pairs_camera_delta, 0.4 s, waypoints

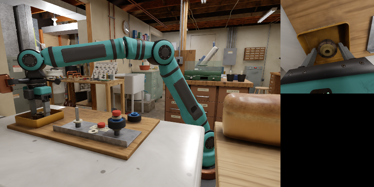R -417 90 667, 1 98 19, 92 7 -40, 72. Camera 206, -1 -98 -19

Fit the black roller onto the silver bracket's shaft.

position x=+4 y=-27 z=-6 rotation rx=-0.1 ry=+0.0 rz=+0.1
